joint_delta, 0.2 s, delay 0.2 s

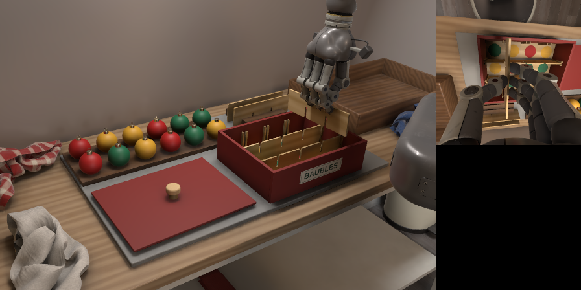R joints 41 23 2 125 -3 44 -121, 391 -235 180, -1 14 -99, 45 89 12, 0, tips 0 -12 175, 30 9 178, 0 9 178, -30 10 178. Torso joints 817. Base. Camera 92 783 628, 44 -75 -49, -86 -52 3

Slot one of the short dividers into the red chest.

R496524498497507479517500t500525486i500485493m500486493r500487494 B500500500
